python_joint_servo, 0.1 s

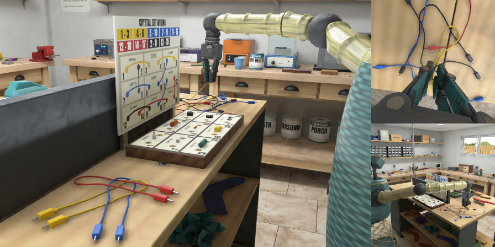R joints 119 46 51 50 -61 -91 -101, 890 -619 984, -1 7 -100, 99 14 0, 11. Torso joints 488. Base. Camera 52 684 1219, 57 -77 -27, -80 -60 2
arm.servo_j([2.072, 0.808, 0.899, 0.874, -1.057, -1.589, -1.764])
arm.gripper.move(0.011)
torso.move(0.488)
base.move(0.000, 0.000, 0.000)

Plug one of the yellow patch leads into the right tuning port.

arm.servo_j([2.086, 0.761, 0.901, 0.821, -1.004, -1.624, -1.652])
arm.gripper.move(0.005)
